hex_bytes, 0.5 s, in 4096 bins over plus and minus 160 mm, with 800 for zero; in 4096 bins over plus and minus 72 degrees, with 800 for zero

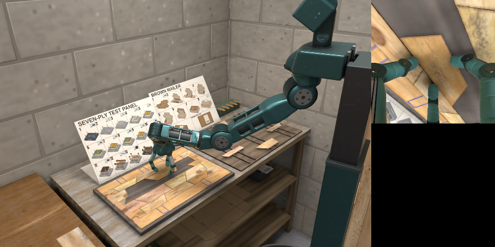R -123 828 1237, -4 100 4, -32 3 -95, 56, tips 0 -35 152, 34 19 152, -31 18 152. Base. Camera 867, -1 44 90, 100 3 0

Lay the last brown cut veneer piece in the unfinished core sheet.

8027FE80D800800800853800782815888851818781852812800800800
